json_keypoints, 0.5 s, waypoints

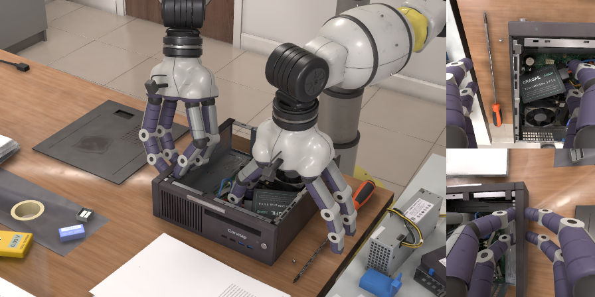R 999 123 81, 30 22 -93, 11 -98 -19, 11, tips 29 -18 233, 29 18 233, -29 21 233, -29 -6 232. L 959 385 51, -7 1 -100, 10 -100 -1, 202, tips 30 115 234, 29 -115 234, -29 -116 235, -29 114 235. Camera 1924 924 930, -67 -50 -55, -61 79 2
{"right": {"points": [963.0, 97.1, 192.8, 997.7, 137.8, 84.2, 1001.0, 108.0, 78.4], "thumb": [29.4, -17.9, 233.2], "index": [29.5, 18.3, 233.0], "middle": [-29.5, 21.4, 233.0], "ring": [-29.5, -6.0, 231.8]}, "left": {"points": [968.1, 384.6, 170.7, 970.0, 275.1, 49.4, 948.6, 495.8, 52.5], "thumb": [29.7, 114.8, 234.0], "index": [29.5, -115.2, 234.4], "middle": [-29.5, -115.6, 234.9], "ring": [-29.5, 113.7, 234.9]}}

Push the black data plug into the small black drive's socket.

{"right": {"points": [963.5, 94.8, 194.6, 999.1, 132.1, 85.7, 1001.2, 112.6, 81.6], "thumb": [29.5, 14.1, 215.5], "index": [29.5, -20.9, 213.0], "middle": [-29.5, -16.0, 214.7], "ring": [-29.5, 20.1, 218.7]}, "left": {"points": [962.6, 383.0, 172.7, 969.1, 273.9, 51.5, 939.1, 493.1, 54.6], "thumb": [29.1, 111.4, 235.3], "index": [29.5, -115.1, 234.5], "middle": [-29.5, -115.7, 235.2], "ring": [-29.5, 114.8, 234.9]}}
